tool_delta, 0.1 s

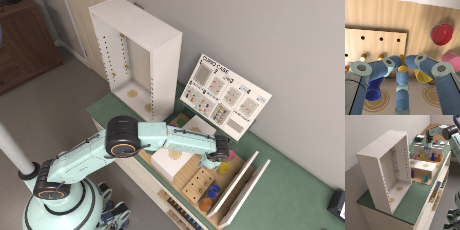R 225 912 363, 4 99 14, 91 -10 41, 7, tips 0 -11 146, 10 6 146, -10 6 146. Base. Camera 1071, 5 82 57, 100 -7 0

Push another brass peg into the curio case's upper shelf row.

R551471483503515495517t500525484i470481474m530483475 B500500500
